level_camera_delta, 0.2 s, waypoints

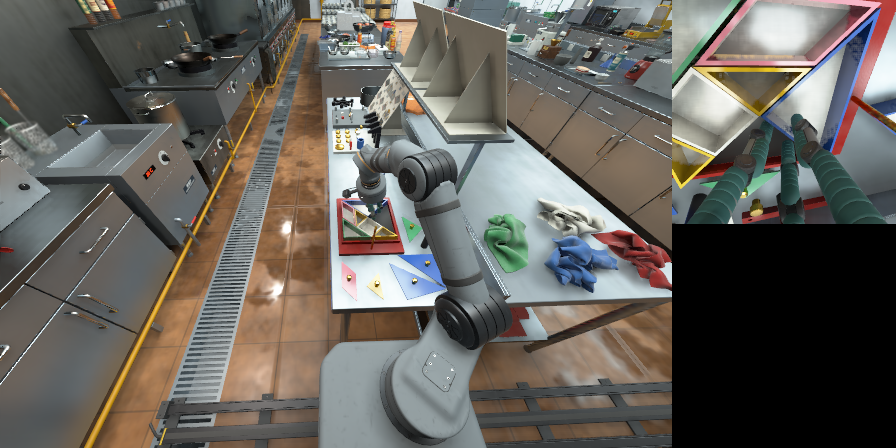R 155 646 637, 21 95 23, -73 -1 69, 28. Base. Camera 1512, 0 75 66, 100 0 0

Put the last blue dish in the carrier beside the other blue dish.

R499498499500500500500 B500499500
